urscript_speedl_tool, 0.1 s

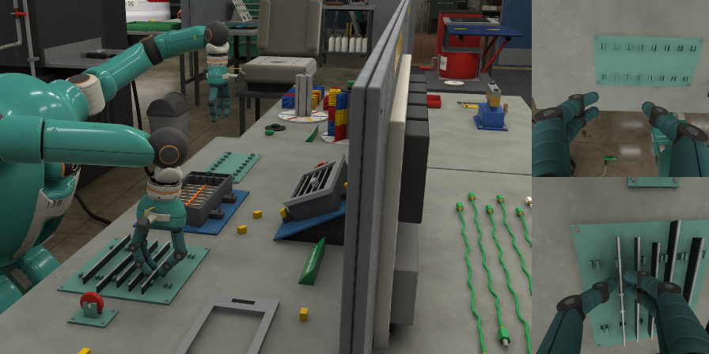R -201 525 1021, -14 99 3, -96 -15 23, 7, tips 0 -13 145, 12 12 147, -12 12 146. L -140 411 1788, 0 100 0, -25 0 -97, 60, tips 0 39 145, 12 -38 147, -12 -38 147. Base. Camera 554, 0 32 95, 100 0 0

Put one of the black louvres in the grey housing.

speedl(in_tool([0.001, 0.000, 0.004, 0.00, 0.00, 0.00]), a=5) # right
rq_move(240) # right
set_thumb([0.000, 0.000, 0.000]) # right
set_index([0.000, 0.000, 0.000]) # right
set_middle([0.000, 0.000, 0.000]) # right
speedl(in_tool([0.000, 0.000, 0.000, 0.00, 0.00, 0.00]), a=5) # left
rq_move(133) # left
set_thumb([0.000, 0.000, 0.000]) # left
set_index([0.000, 0.000, 0.000]) # left
set_middle([0.000, 0.000, 0.000]) # left
set_base([0.000, 0.000, 0.00])
